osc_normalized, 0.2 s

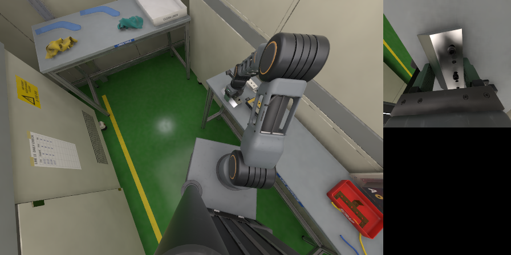R 495 42 12, -1 0 -100, 68 -74 0, 60. Base. Camera -6 178 667, 35 8 -93, 22 -98 0

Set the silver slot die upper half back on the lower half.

[0.000, 0.000, 0.000, 0.000, 0.000, 0.000, -0.06, 0.000, 0.000, 0.000]
